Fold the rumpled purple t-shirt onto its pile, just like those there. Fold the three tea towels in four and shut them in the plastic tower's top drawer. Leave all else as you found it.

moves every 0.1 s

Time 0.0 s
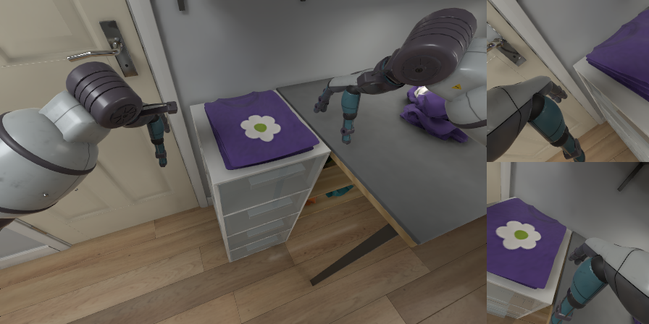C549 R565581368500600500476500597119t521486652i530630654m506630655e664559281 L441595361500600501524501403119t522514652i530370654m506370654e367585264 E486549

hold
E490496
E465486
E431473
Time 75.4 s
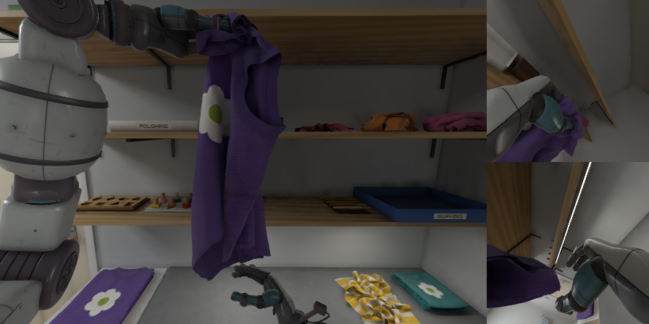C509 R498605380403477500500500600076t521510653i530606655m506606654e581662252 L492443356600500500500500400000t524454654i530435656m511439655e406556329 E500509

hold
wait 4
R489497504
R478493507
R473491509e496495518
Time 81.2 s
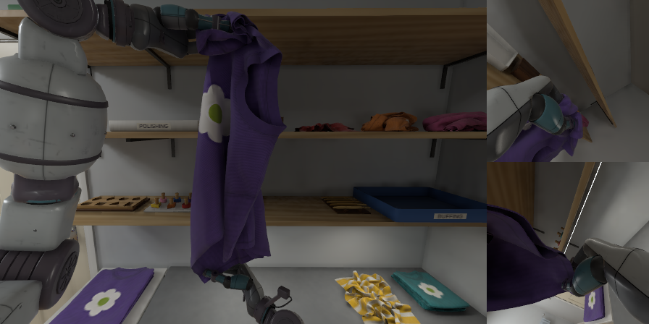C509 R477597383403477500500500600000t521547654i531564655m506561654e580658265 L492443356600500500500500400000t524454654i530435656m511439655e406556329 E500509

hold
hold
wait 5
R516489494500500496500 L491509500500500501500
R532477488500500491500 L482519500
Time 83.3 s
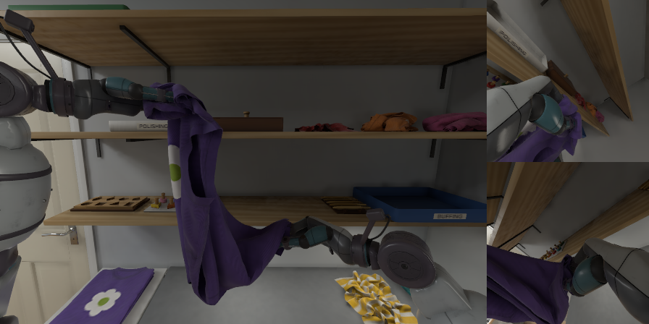C509 R526561367404528501501500600000t522548654i531564655m507562654e632625273 L464477356600508500500500400000t524454654i530435656m511439655e387587313 E500509

R518466492502500491500 L480537500500501504500
R516466493502500491500 L480540500500500505500
R514465494502500491500 L480541500500500505500
R513465494502500491500 L480541500500500505500e490528476
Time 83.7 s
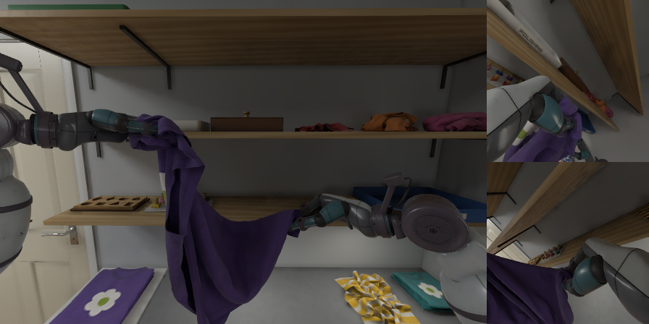C509 R534547364409541502501497600000t522548654i531564655m507562654e640610279 L455494356599514500500500400000t524454654i530435656m511439655e381599302 E500509

R513466494502500491500 L481542500500501505500e493528476
R513466494502500491500 L481541500500501505500e492527475
R512465494502500491500 L482541500500500505500e492525474
R511465494502500490500 L483542500500500505500e494525474
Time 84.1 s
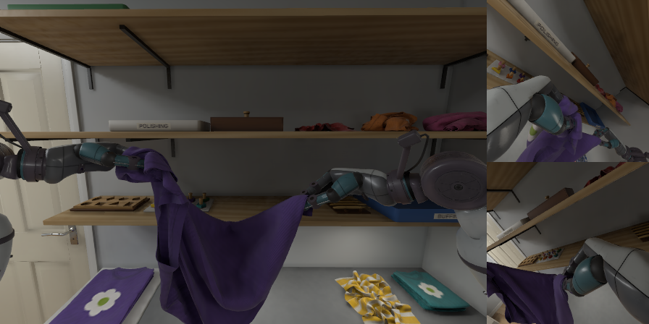C509 R539532361415552504501493600000t522548654i531564655m507562654e644595286 L447512356598520500500500400000t524454654i530435656m511439655e378611291 E500509

R508464494503501490500 L486541499500501505500e496523475
R505465495503501491500 L490541500500501505500e497522476
R501465497502500493500 L496540500500500506500e498519478
R498465498502500494500 L502539500500500508500e498515481
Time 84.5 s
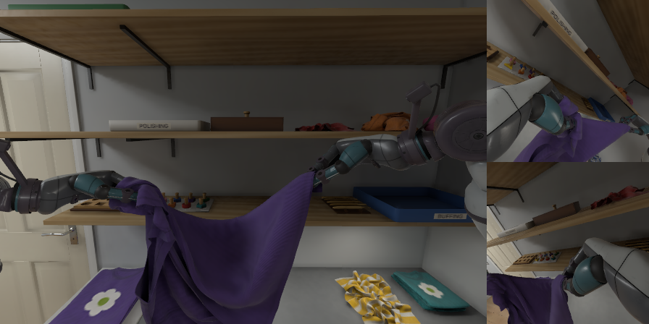C508 R542518359422562507500490599000t522548654i531564655m507562654e644580294 L443530356596528500500500400000t524454654i530435656m511439655e377621281 E500509

R494464499503501494500 L508538500500500509500e499513483
R491464499503501495500 L511538500500500509500
R488464499503501495500 L513538499500500509500
R487464500503501495500 L514538499500500509500
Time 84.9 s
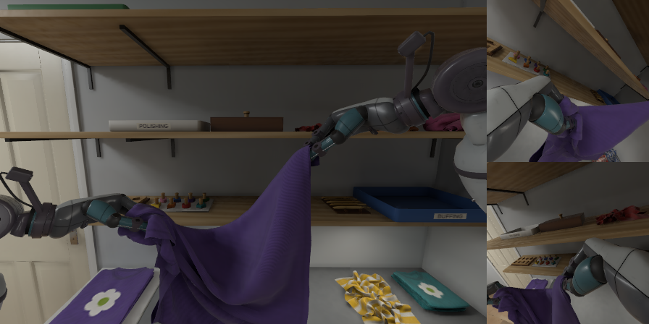C509 R539503359428568510501486599000t522548654i531564655m507562654e639566303 L447547356592540500500500400000t524454654i530435656m511439655e377626274 E500509

R487464500503501495500 L515538499500500508500
R488464500503501495500 L514538500500500508500e504513486
R488464499503501494500 L514538500500500508500
R488467499503501495500 L514535499500500508500
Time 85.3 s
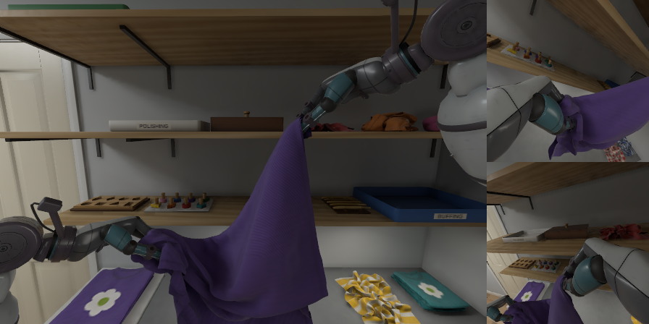C509 R533488359434573514500482598000t522548654i531564655m507562654e632550312 L453564356587550500499500400000t524454654i530435656m511439655e378632267 E500509

R493479499502501497500 L509522499
L503508499500500502500
R501499500
hold
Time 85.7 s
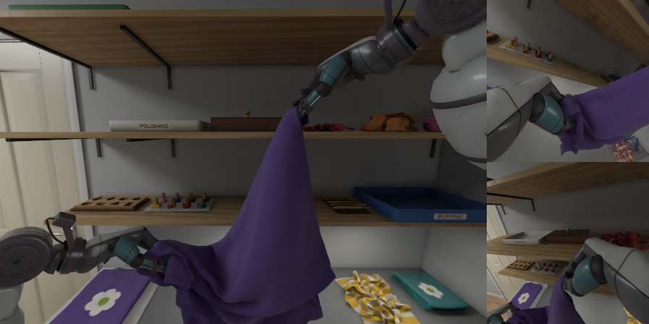C509 R532483359436575515500480598000t522548654i531564655m507562654e629544314 L455570356584554500499500400000t524454654i530435656m511439655e378633265 E500509

hold
hold
hold
R499500500
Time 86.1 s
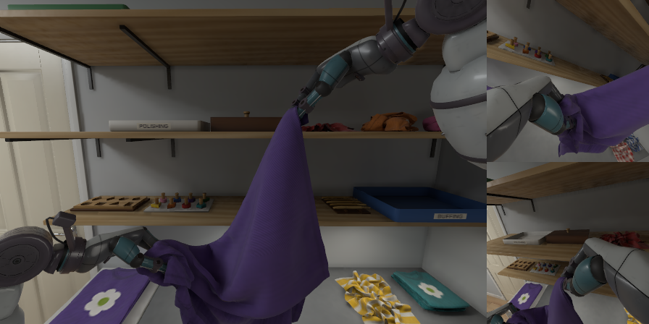C509 R532482359436575515501480598000t522548654i531564655m507562654e629544314 L455570356584554499499500400000t524454654i530435656m511439655e378633265 E500509

hold
R500500500
hold
hold
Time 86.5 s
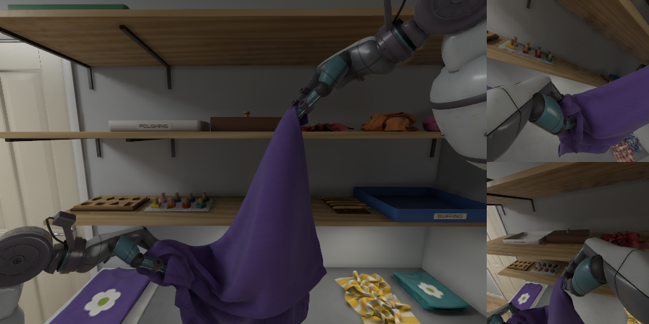C509 R531483359436575515501480598000t522548654i531564655m507562654e629544314 L455570356584554499499500400000t524454654i530435656m511439655e378633265 E500509

hold
hold
hold
hold
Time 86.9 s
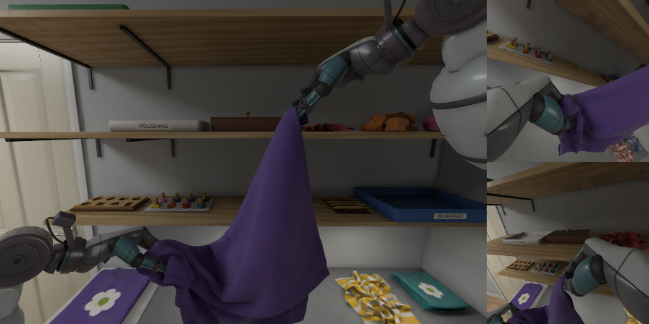C509 R531483359436575515501480598000t522548654i531564655m507562654e629544314 L455570356584554499499500400000t524454654i530435656m511439655e378633265 E500509

hold
hold
hold
hold
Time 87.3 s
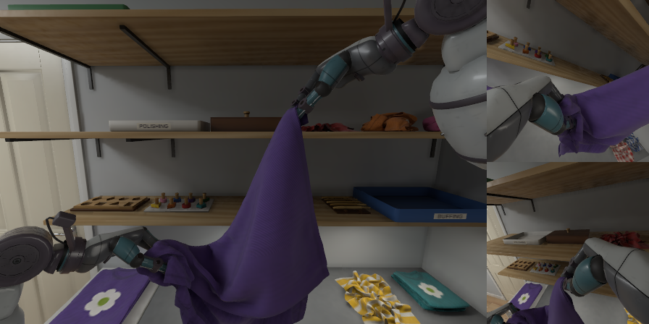C509 R531483359436575515501480598000t522548654i531564655m507562654e629544314 L455570356584554499499500400000t524454654i530435656m511439655e378633265 E500509

hold
hold
R494498500500500499500 L507513500500500503500
R487496500 L515526500500500506500
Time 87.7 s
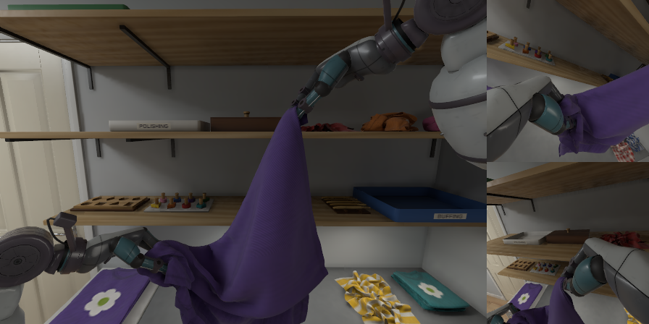C509 R531482359436575515500480598000t522548654i531564655m507562654e628544314 L456572356583555499499500400000t524454654i530435656m511439655e378633265 E500509

R483495500500501498500 L518532500500500506500
R483495500500501498500 L518532500500500506500e508511492
R484496500500500497500 L518532499501500507500e508511492
R485496500500500498500 L519532499501500507500
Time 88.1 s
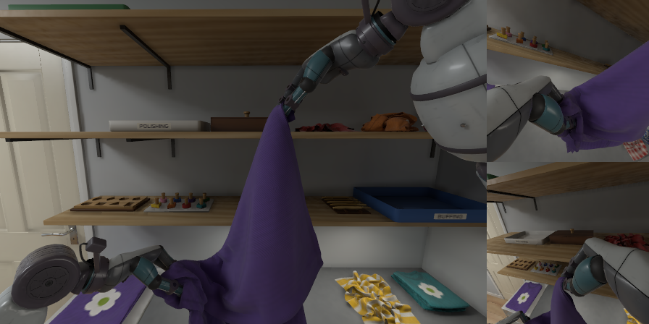C509 R524481359439577516500480598000t522548654i531564655m507562654e623539317 L464587356578563499499500400000t524454654i530435656m511439655e381637261 E500509

R485495500500501498500 L518532499500500507500
R484495500500501498500 L518532499500500507500
R483495499500500498500 L518531499500500507500
R484496500500500498500 L518532499500500507500
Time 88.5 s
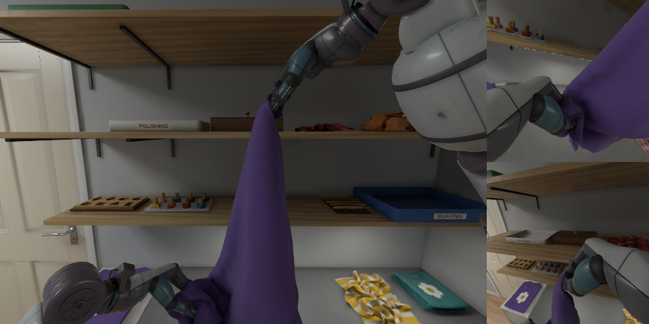C509 R517479359441579516500481598000t522548654i531564655m507562654e618534320 L471601356571571499499500400000t524454654i530435656m511439655e383640259 E500509

R485495500500501498500 L519532500500499507500
R486496500500501498500 L518529500500499506500
R491498500 L511518499501500504500
hold
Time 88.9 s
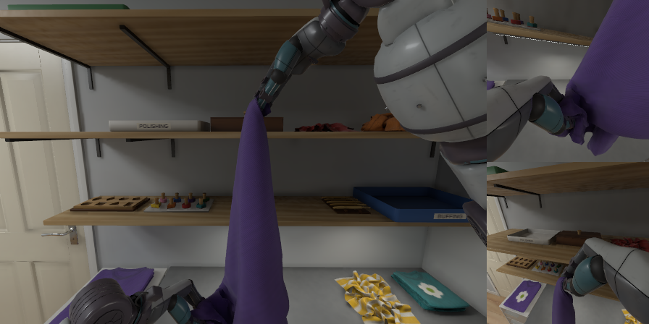C509 R511478359444581516500481598000t522548654i531564655m507562654e613530322 L478612356565576500499500400000t524454654i530435656m511439655e386643258 E500509

R500499499
hold
L500500500
hold
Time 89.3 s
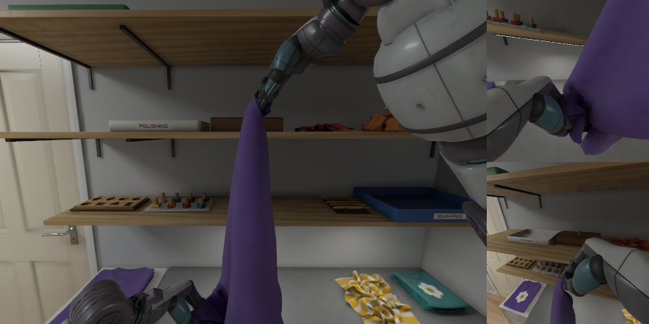C509 R511477359443581516501481598000t522548654i531564655m507562654e613530322 L478612356564576500499500400000t524454654i530435656m511439655e386643258 E500509

R501500501
hold
hold
hold
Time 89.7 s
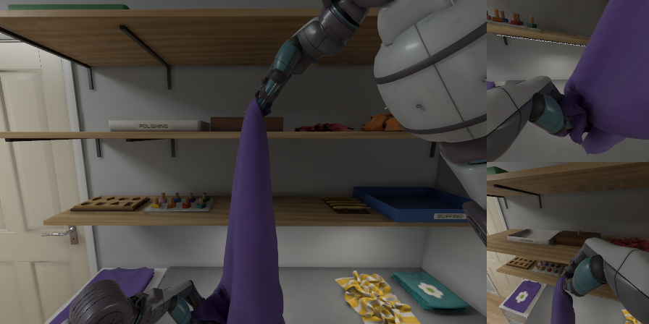C509 R511478359443581516501481598000t522548654i531564655m507562654e613530322 L478613356564576500499500400000t524454654i530435656m511439655e386643257 E500509

hold
L498499500500500505500t503460481i498527487m496513492
L497497500500500510500t501477490i499510496m496501497
L497497501500500508500t499512500i500481501m498473501
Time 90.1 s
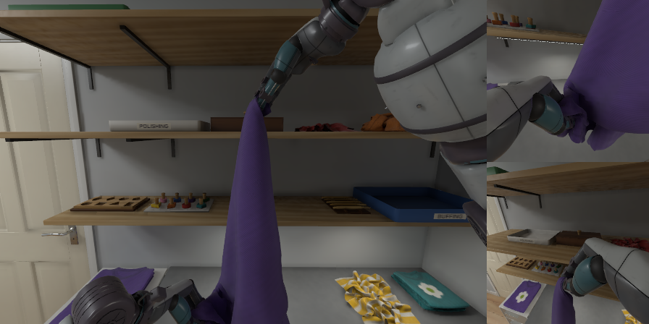C509 R511477359443581516501481598000t522548654i531564655m507562654e613530322 L477612356559581500500501400000t523453654i530434656m505440654e384641261 E500509

Lt498538500i500463500m499456503
L500500500t499543500i500458499m500458500
Lt499529499i500474498
Lt500509499
